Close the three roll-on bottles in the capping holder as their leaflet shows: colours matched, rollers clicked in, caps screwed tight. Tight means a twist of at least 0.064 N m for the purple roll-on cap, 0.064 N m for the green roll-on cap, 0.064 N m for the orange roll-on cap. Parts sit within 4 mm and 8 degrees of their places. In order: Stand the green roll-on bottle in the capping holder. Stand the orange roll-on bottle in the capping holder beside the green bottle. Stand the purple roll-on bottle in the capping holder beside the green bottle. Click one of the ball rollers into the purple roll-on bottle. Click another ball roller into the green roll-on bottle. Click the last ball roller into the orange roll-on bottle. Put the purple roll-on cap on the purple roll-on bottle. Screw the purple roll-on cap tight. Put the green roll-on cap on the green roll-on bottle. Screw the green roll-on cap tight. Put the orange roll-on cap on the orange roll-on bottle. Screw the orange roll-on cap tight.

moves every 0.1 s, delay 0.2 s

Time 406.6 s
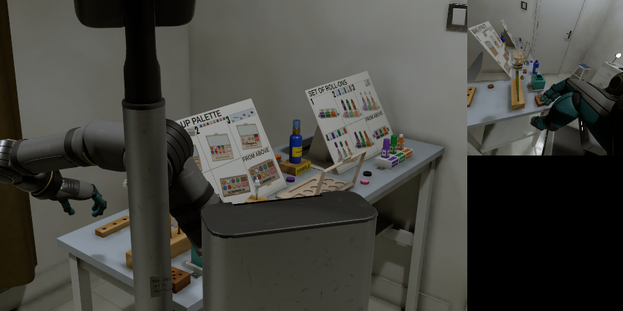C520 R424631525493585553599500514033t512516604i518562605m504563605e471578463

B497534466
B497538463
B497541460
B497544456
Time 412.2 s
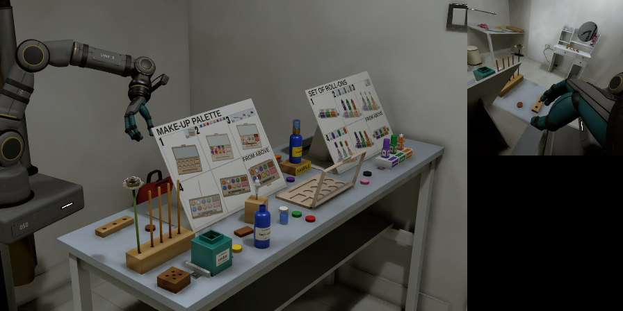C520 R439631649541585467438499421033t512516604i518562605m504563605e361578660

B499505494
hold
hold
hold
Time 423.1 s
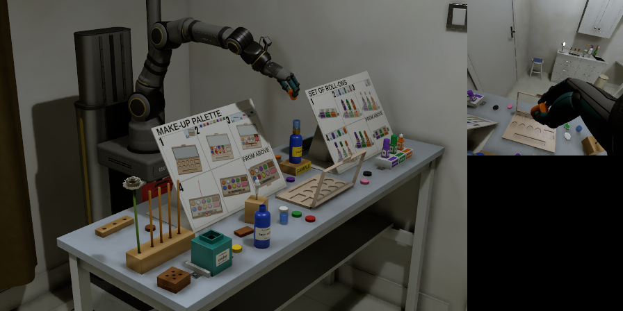C520 R543608682543582536563501423014t513525604i518551605m504552605e445575734

B495468512
B495463514
B494458516
B494453518
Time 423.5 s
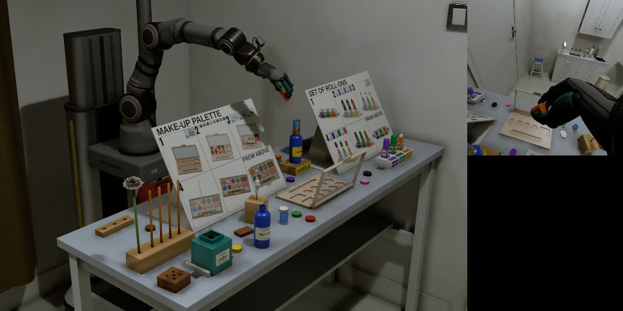C520 R538608679543582537565501424014t513525604i518551605m504552605e438575729

B493449520
B493445521
B493441523
B492437524
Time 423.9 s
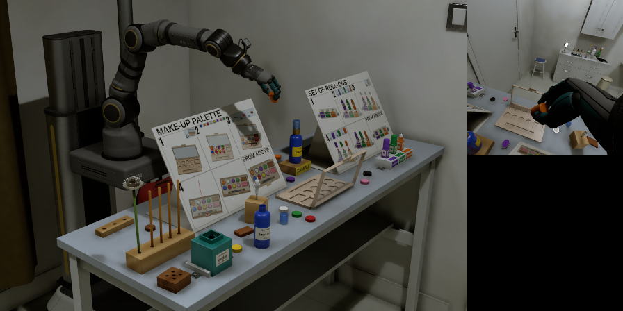C520 R526608671540582540569501428014t513525604i518551605m504552605e422575714

B492433525
B491430526
B491428528
B491426529
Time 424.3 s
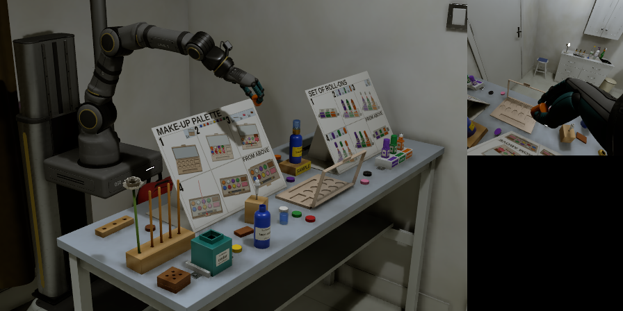C520 R515608663538582542574501432014t513525604i518551605m504552605e410575701

B491424529
B491422530
Rt502511497 B490421530
B490421530
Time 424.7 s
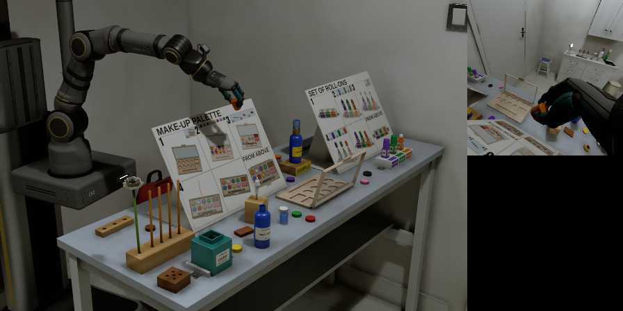C520 R498608649534582545579501439014t513525604i518551605m504552605e388575675

B490421530
B491420531
B491420531
B491421530
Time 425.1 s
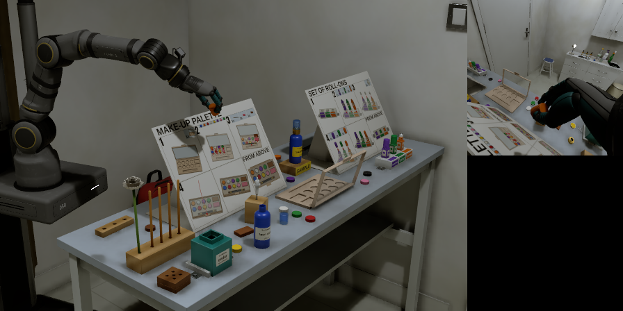C520 R483608635530582548584501446014t513525604i518551605m504552605e372575651

B490423529
B490425529
B491427528
B492429527
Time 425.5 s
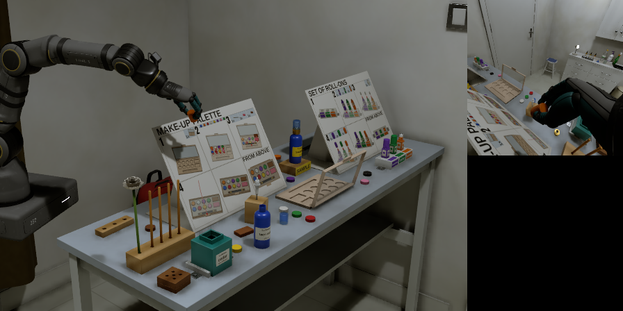C520 R470608619526582551589501453014t513525604i518551605m504552605e358575626

B492431526
B492435525
B492438524
B492442523
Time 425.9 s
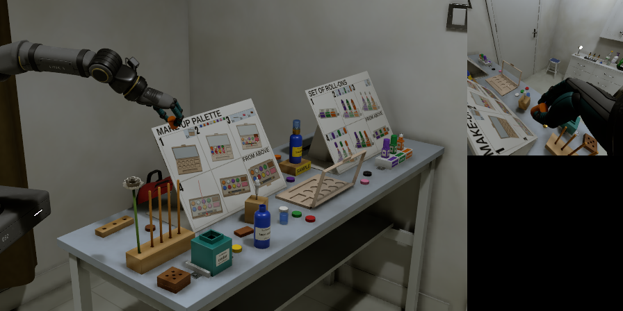C520 R460608604522582552592501460014t513525604i518551605m504552605e347575603

B493446521
B493450519
B494455517
B495460516
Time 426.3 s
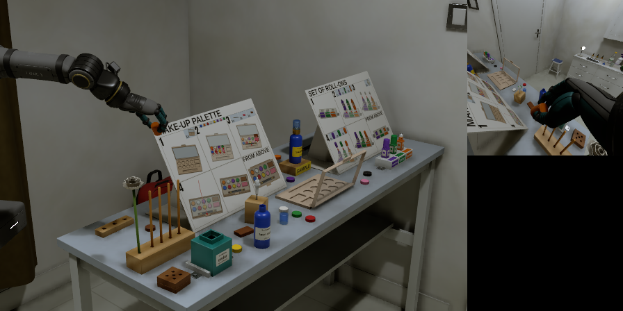C520 R452608591519582554594501466014t513525604i518551605m504552605e340575584

B495465514
B496469512
B496475509
B497480507
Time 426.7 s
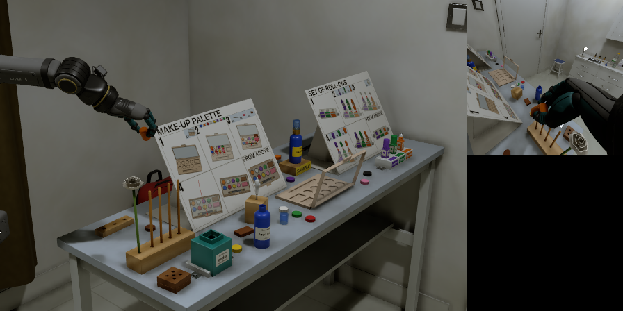C520 R447608583516582554595501470014t513525604i518551605m504552605e336575571

B498486505
B499492503
hold
hold
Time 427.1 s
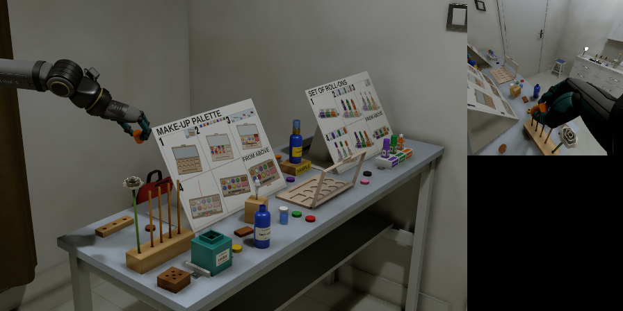C520 R445608578515582555596501472014t513525604i518551605m504552605e334575566

R500500500
hold
hold
hold
B501498502
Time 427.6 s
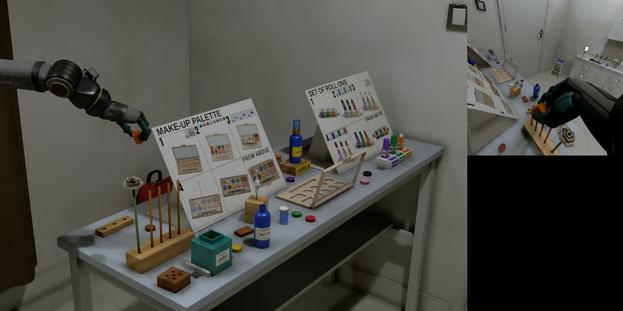C520 R445608578515582555596501472014t513525604i518551605m504552605e334575566

B502495505
B503491508
B505487510
Rt500511497 B506483513
B507480517
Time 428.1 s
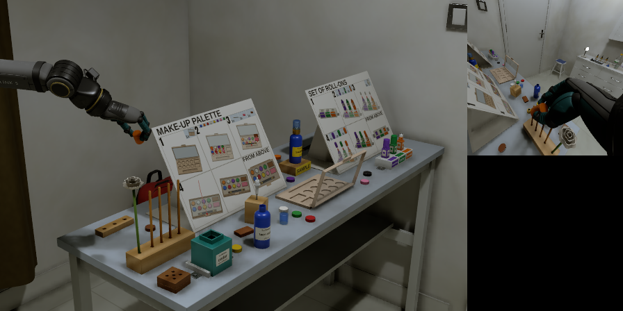C520 R445608578514582555596501474014t513525604i518551605m504552605e335575563

B509477520
B511473523
B512470526
B513466529
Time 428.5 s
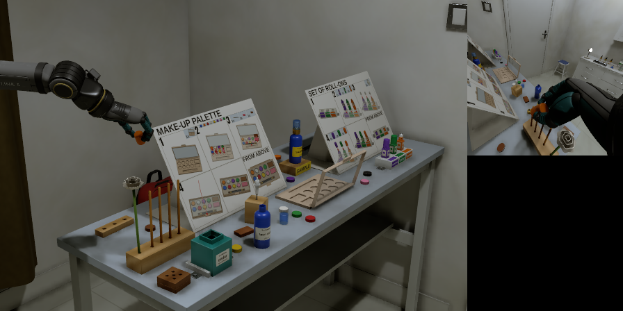C520 R447608577512582555597501478014t513525604i518551605m504552605e337575558

B514463531
B515460533
B517458536
B518455539
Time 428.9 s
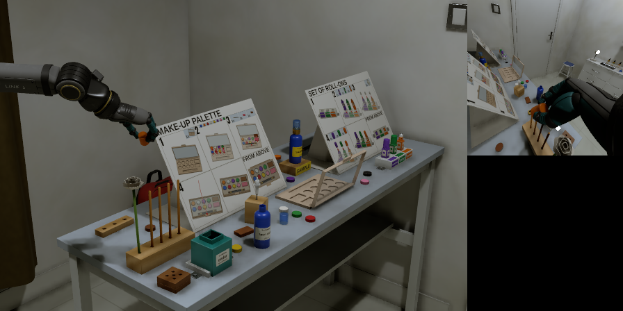C520 R449608575508582556599501485014t513525604i518551605m504552605e341575548

B520452542
B521449544
B522446546
B522443548
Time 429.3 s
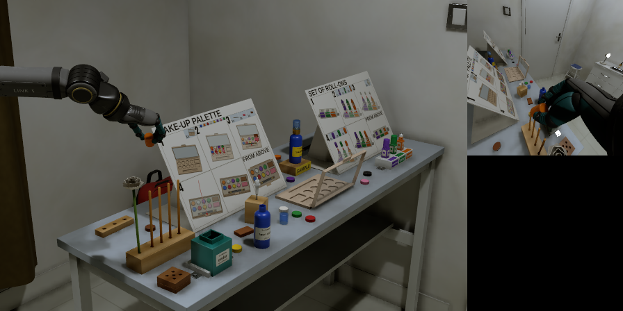C520 R454608573501582557600501498014t513525604i518551605m504552605e351575531

B524441550
B525439552
B526438554
B527436556
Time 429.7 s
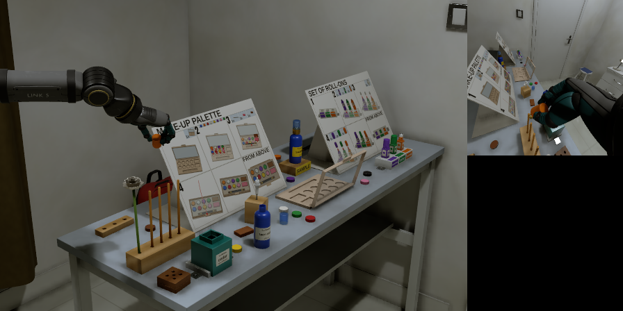C520 R458608571494582556600501509014t513525604i518551605m504552605e360575519

B528434557
B529431559
B529430560
B530429561
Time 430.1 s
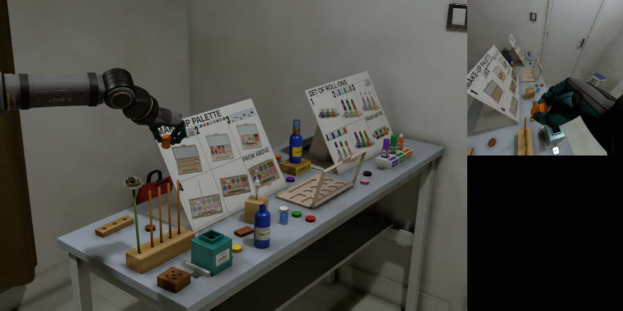C520 R464608570485582555597501525014t513525604i518551605m504552605e375575503

B531428562
B531427563
B531426564
B532425565
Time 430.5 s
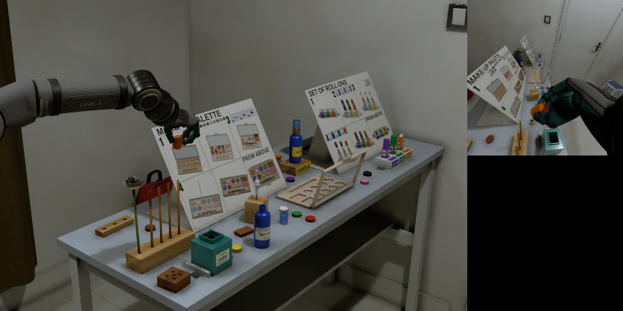C520 R472608570475582551590501543014t513525604i518551605m504552605e400575485

B533425565
B533425565
B532424565
B532424566
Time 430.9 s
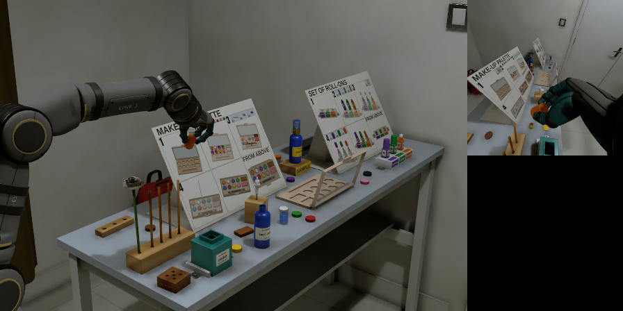C520 R478608570467582546582501557014t513525604i518551605m504552605e418575477

B532424566
B532425565
B532425564
B532426564
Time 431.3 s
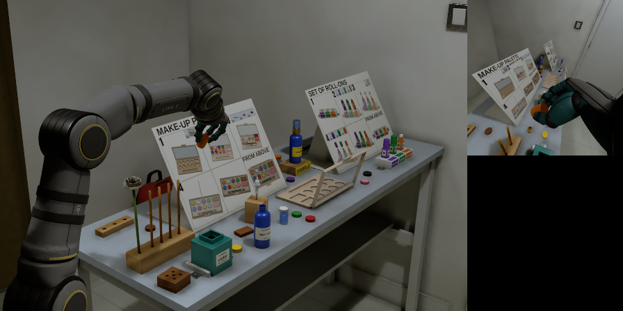C520 R485608573459582540570501571014t513525604i518551605m504552605e443575469

B532426564
B531427563
B530429562
B529430560
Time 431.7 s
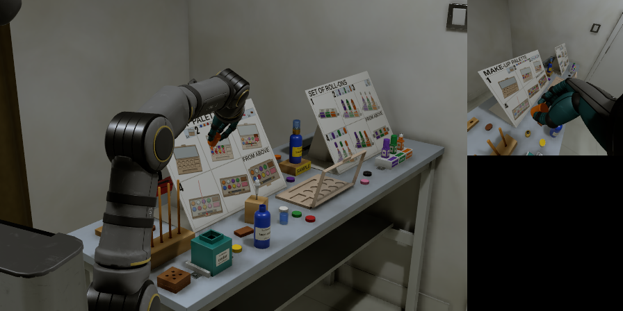C520 R492608576453582532556501583014t513525604i518551605m504552605e469575467

B529431559
B528432558
B528435557
B527437555
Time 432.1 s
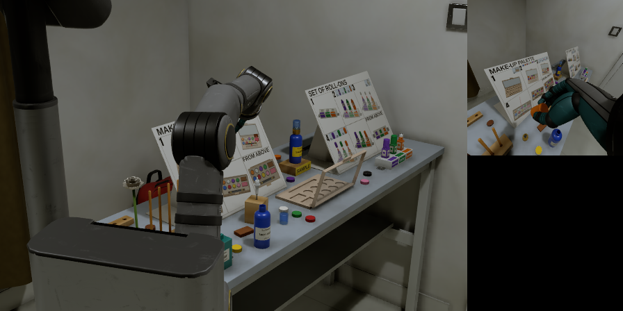C520 R498608581448582522540501592014t513525604i518551605m504552605e499575470

B526438553
B524440551
B523443549
B523445547
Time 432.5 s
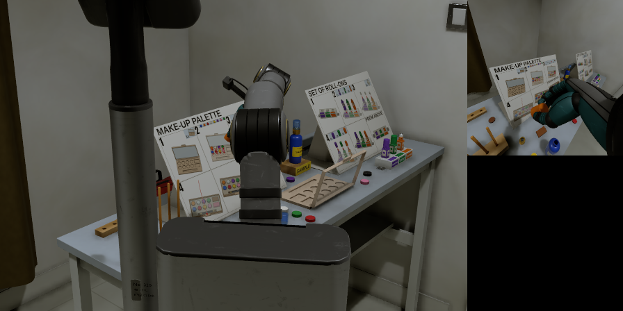C520 R502608586445582514525501597014t513525604i518551605m504552605e520575476

B522448545
B520450543
B518453540
B517456538
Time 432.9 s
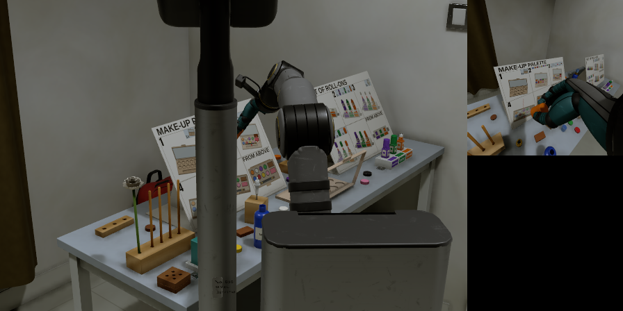C520 R504608590444582507514501599014t513525604i518551605m504552605e533575482

B517459535
B515462532
Rt502511497i499493498 B514465530
B512468527
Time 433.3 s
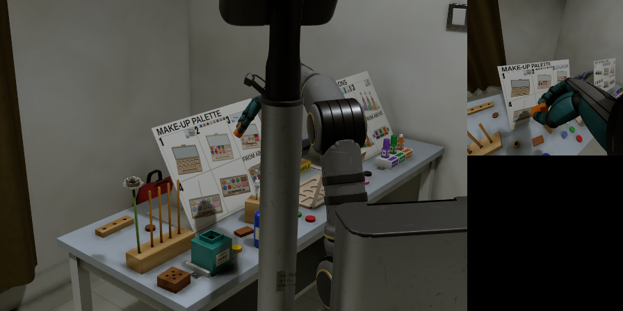C520 R506608593443582501503501600014t513525604i518551605m504552605e546575489

B511471524
B509475521
B508479519
B507482516
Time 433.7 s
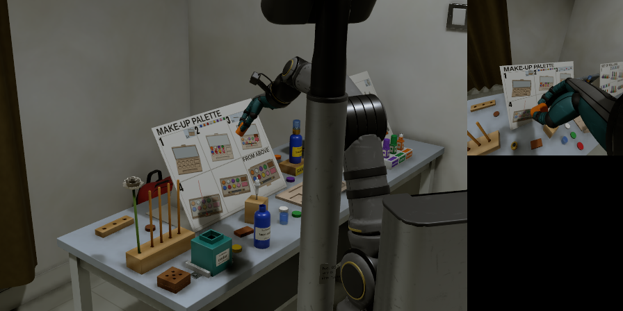C520 R507608596443582497495501600014t514525604i518551605m504552605e555575495

B506485512
B504489509
B503493506
hold
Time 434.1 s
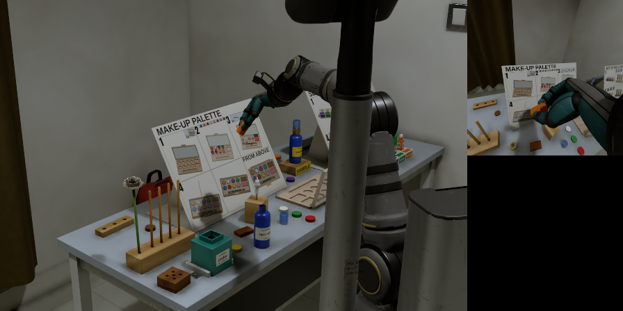C520 R508608598444582494490501600014t514525604i518551605m504552605e560575500

hold
hold
hold
Rt500512497m500496499
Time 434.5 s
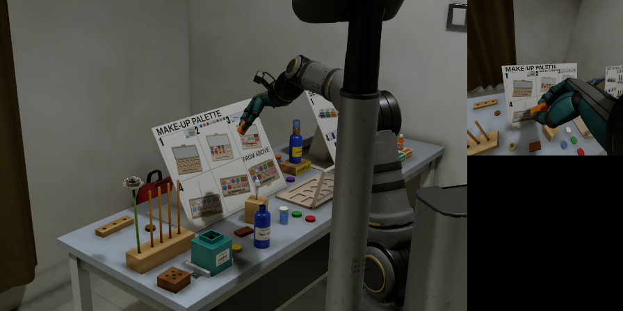C520 R508608598444582493489501599014t514525604i518551605m504552605e562575501

hold
hold
hold
hold
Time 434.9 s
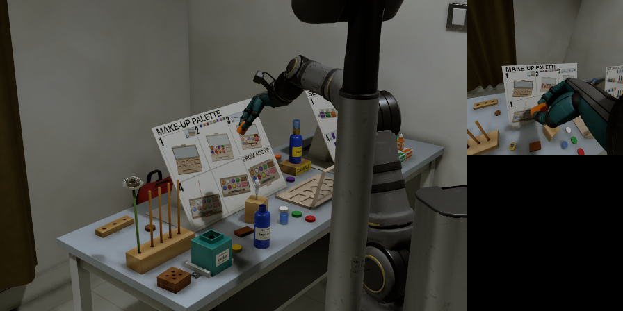C520 R508608598444582493489501599014t513525604i518551605m504552605e562575501

B501497501
B503492503
B506486506
B508481508
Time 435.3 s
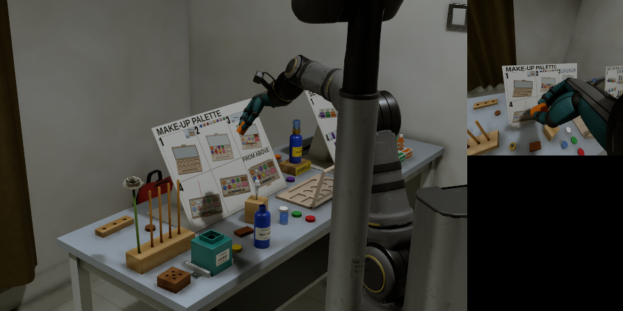C520 R508608598444582493489501599014t513525604i518551605m503552605e562575501

B509476509
B511471511
B513466514
B516461516
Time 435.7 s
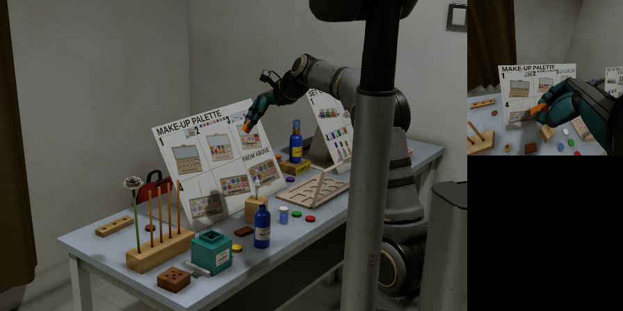C520 R513608603444582492487501599014t513525604i518551605m503552605e569575507

B518457517
B519452519
B520448521
B522445522
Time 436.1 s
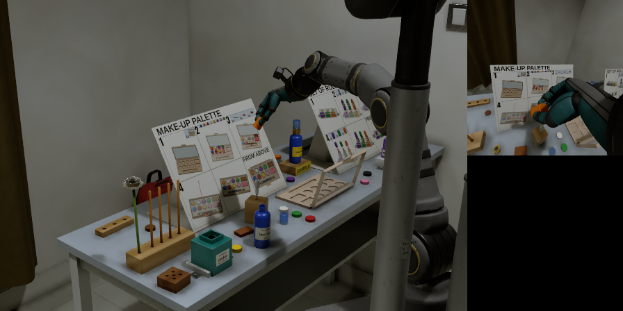C520 R519608610444582490483501598014t513525604i518551605m503552605e578575515

B524442523
B526438525
B527435526
B528433527
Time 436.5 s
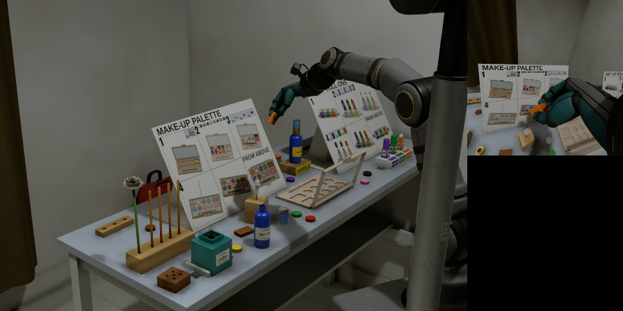C520 R530608623445582486475501597014t513525604i518551605m503552605e597575534

B528431528
B529429529
B530427529
B531426529
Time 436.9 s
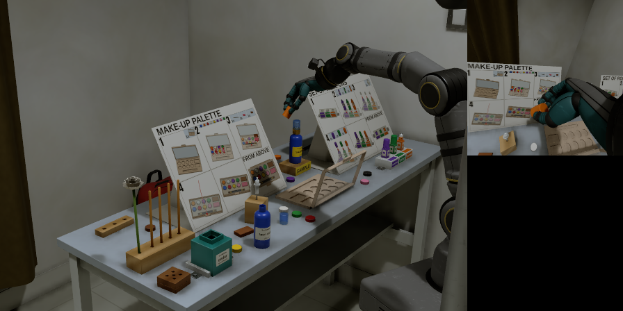C520 R540608637446582482469501595014t513525604i518551605m503552605e611575549

B531426530
B530426530
B530426530
B530427529
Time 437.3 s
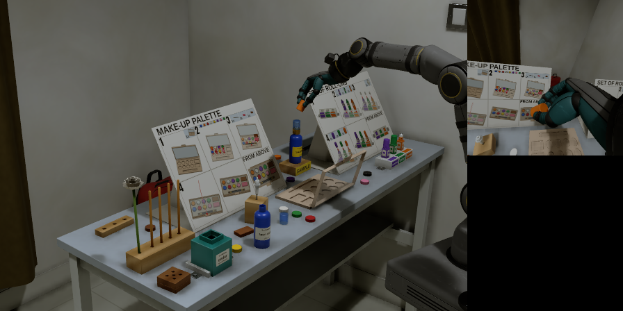C520 R550608654448582477461501592014t513525604i518551605m503552605e628575573

B530428529
Rt500511496m501495497 B530429529
B529430528
B528432527
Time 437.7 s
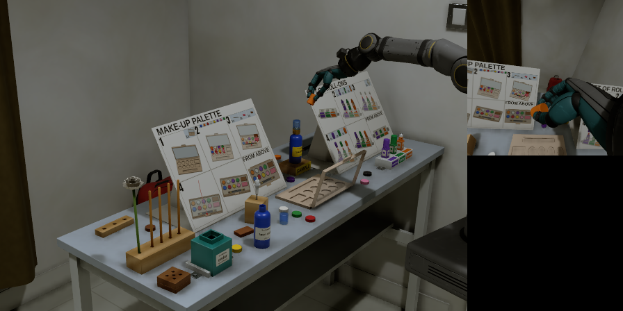C520 R560608673450582473453501588014t513525604i518551605m504552605e647575603

B527435526
B526438525
B524441524
B522444523
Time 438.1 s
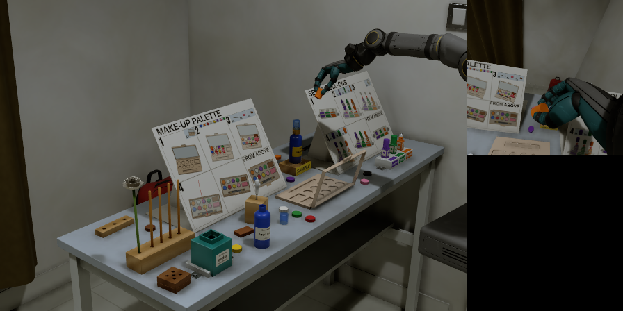C520 R566608688452582469447501585014t513525604i518551605m504552605e656575621

B521447521
B520451519
B518456517
B516461516
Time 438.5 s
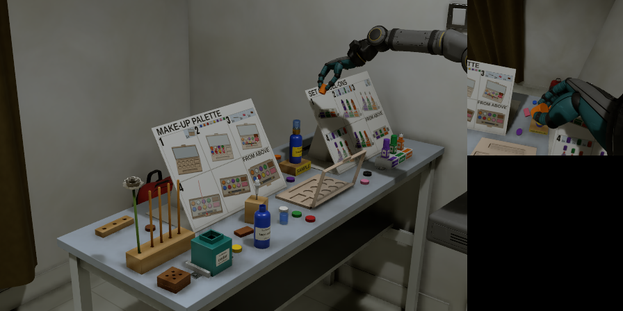C520 R571608702454582466442501581014t513525604i518551605m504552605e665575641

B514465514
B512470512
Rt501511497m500496499 B509475510
B507480508
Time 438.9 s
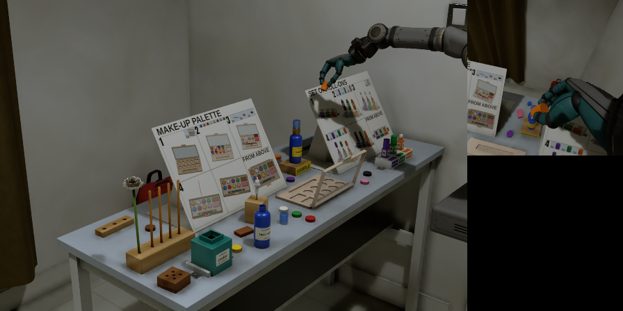C520 R574608714456582464438501578014t513525604i518551605m504552605e671575659

B506485506
B504491504
hold
hold
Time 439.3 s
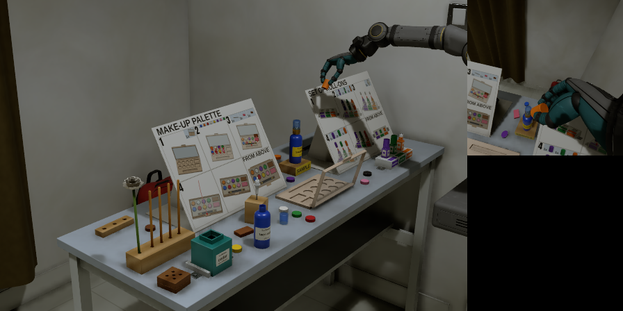C520 R575608718456582464437501577014t513525604i518551605m504553605e673575664

hold
hold
hold
R506500503500498500500
R514501505500495499500
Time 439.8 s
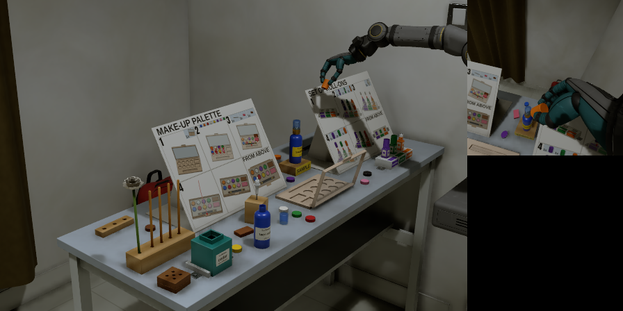C520 R575608717457582464437501577014t513525604i518551605m504553605e673575665

R528505509501489499500
R540509512500483499500
R550516514500475500500
R556522515499468501500t502512497i499492497m500495498
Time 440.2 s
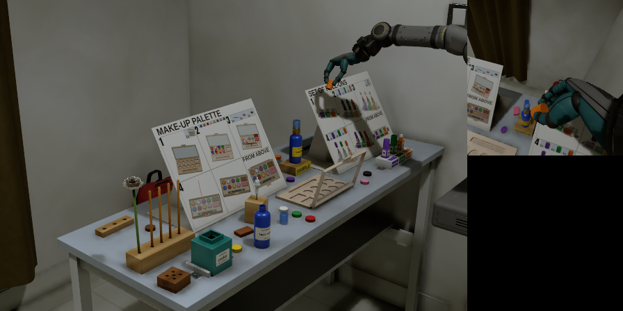C520 R580609719460583461432501573014t513525604i518551605m504553605e675575666

R560529516500461501500t502514496i499491497m500494498
R562535517502455500500t502516495i499490496
R563539519505452499500t502517495m500493498
R562542521508450499500
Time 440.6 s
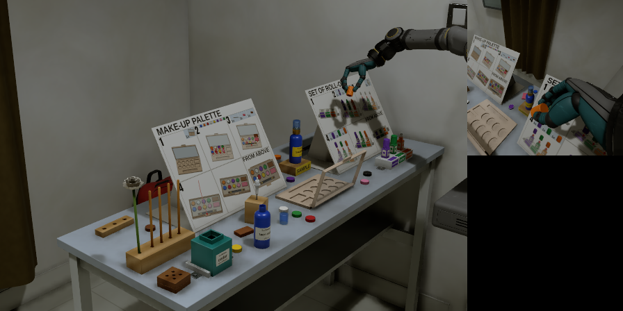C520 R600618724478583449408501540014t513525604i517551605m504552605e677576673

R561544523511450499500m500493497
R559546525513450501500
R557546528516450503500
R556546532518452506500
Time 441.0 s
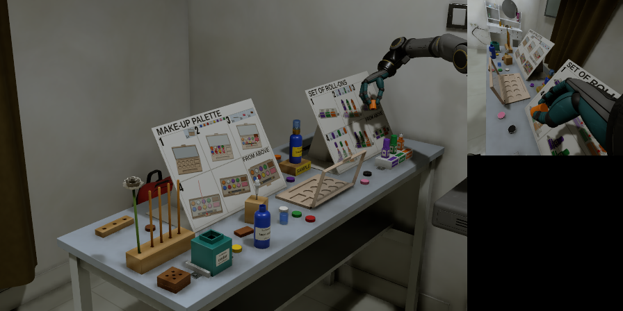C520 R620631731505589455401500487013t514525604i517550605m504552605e674584687

R554544536520454509500
R552542539521458512500t500517494
R547538540520462514500
R541534538518467515500
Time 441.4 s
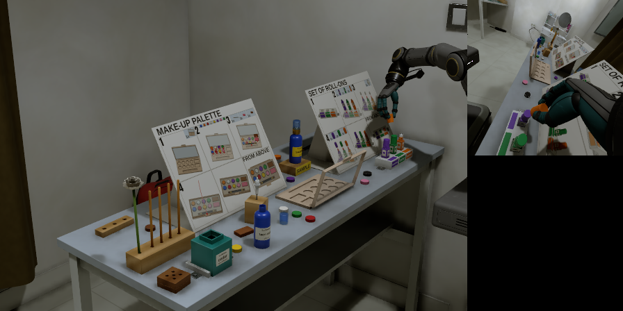C520 R636644741514596476416499445013t514525604i517550605m504552605e674590694

R531525529513474513500
R521517518509481510500
R511508509t499513495i500492497m501495497
Rt499511497i500494498m501496498
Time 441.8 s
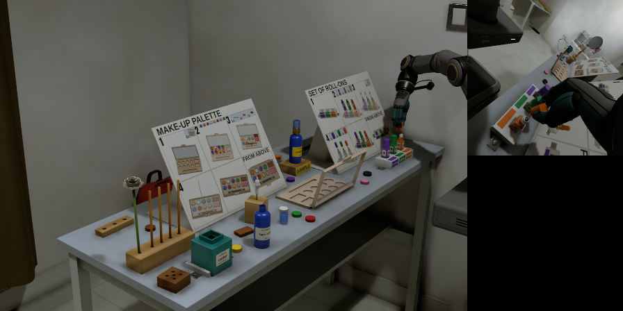C520 R648655753503600497441500420013t514526604i517550605m504552605e677596701

R502501501501498500500
hold
hold
hold
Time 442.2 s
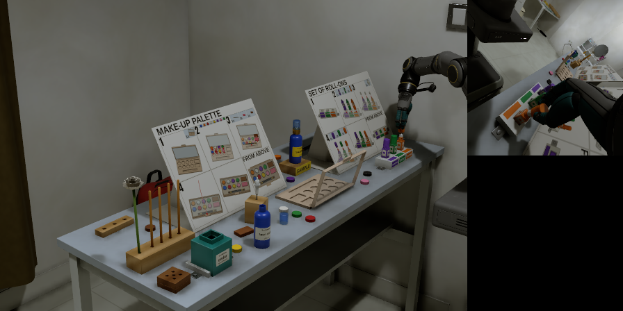C520 R650656754500600500446500416014t512525604i518550605m504552605e678597703

hold
R500502499
R500505499500500501500
R500510499
R500514499
R500516499
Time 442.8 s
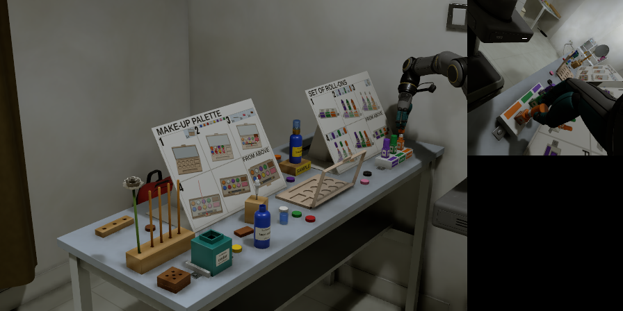C520 R650657754500600500446500416014t512525604i518550605m504552605e678597703

R500515500
R500510500
hold
hold
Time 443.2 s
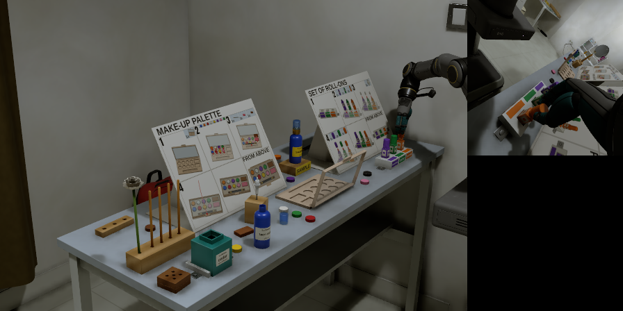C520 R650661754499600500446500416014t512525604i518550605m504552605e678598703

Rt502514495i499493497m500495498
Rt502516495i499492497m500494498
Rt502517494i499491497
R500501500500505500500
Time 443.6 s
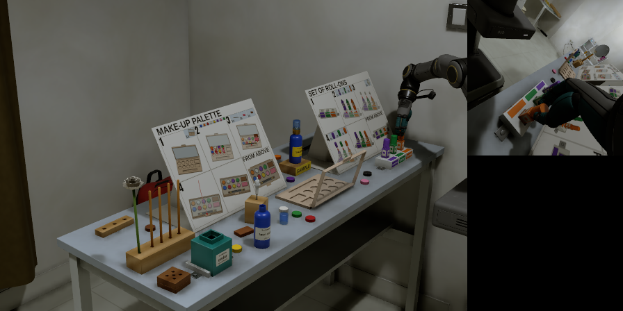C520 R650662754499600500446500416014t512525604i517550604m504552605e678598703

R500501500500513500500m500493497e500492494
R500501500500525500500
R499501500500537500500
R499501500500551500500
